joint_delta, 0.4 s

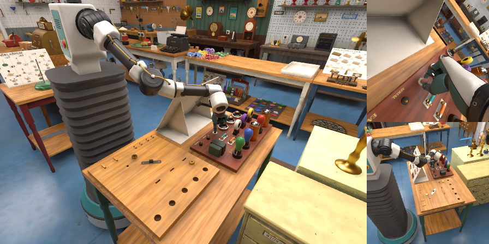R joints 17 48 55 76 -64 -64, 411 -567 34, -4 -4 -100, 87 49 -5, 5, tips 13 32 125, 19 58 126, 7 45 69, -10 42 62, -21 40 56. Torso joints 445. Base. Camera -309 -1099 597, 57 64 -51, 75 -66 1

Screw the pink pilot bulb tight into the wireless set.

R500500500499500500504t505497499i496504499m500500500l500500500 B500500500
